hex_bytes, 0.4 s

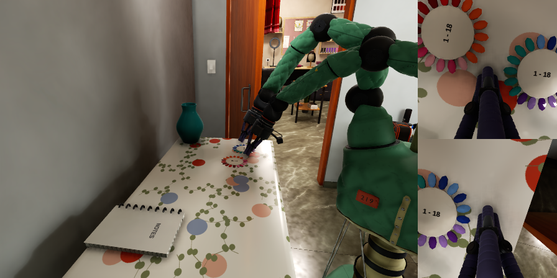R 154 432 1116, -46 88 -7, -57 -23 79, 2. L 161 431 958, -47 88 2, -40 -23 89, 2. Camera 451, -1 36 93, 100 2 0

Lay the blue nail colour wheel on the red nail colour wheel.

7E97ED824800800800FFF7E87EF82B800800800FF1
